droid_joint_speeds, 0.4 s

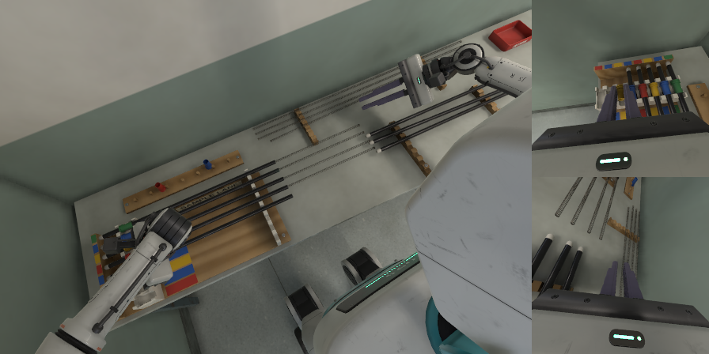R joints 43 74 -53 88 -54 51 -107, 532 -327 66, 42 66 -62, 86 -8 51, 14. L joints 112 57 -128 116 65 -100 -39, 420 455 94, 8 68 -73, 99 -11 0, 16. Torso joints 269. Base. Camera 201 147 775, 37 -13 -92, -50 -86 -8

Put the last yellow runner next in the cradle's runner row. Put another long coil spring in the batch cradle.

[-0.04, -0.25, -0.01, -0.19, -0.05, -0.14, -0.22, 0.89, 0.00, 0.00, 0.00, 0.00, 0.00, 0.00, 0.00, 0.90, 0.000, 0.000, 0.000, 0.000]
